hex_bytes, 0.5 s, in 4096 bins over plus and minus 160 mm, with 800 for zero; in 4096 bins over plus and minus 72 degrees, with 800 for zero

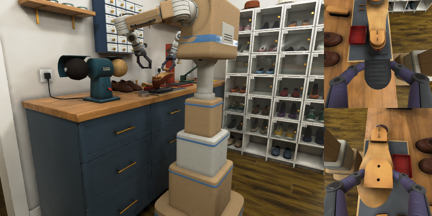R 38 51 1658, -34 82 -47, -81 0 58, 47, tips 0 -32 145, 0 32 146. L -109 27 1451, 33 82 47, 82 0 -58, 47, tips 0 31 146, 0 -32 146. Base. Camera 1135, 0 22 98, 100 0 0

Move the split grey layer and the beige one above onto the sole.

77E8008258057FA803BE0800800800800800800800800800800800800BE3800800800800800800800800800
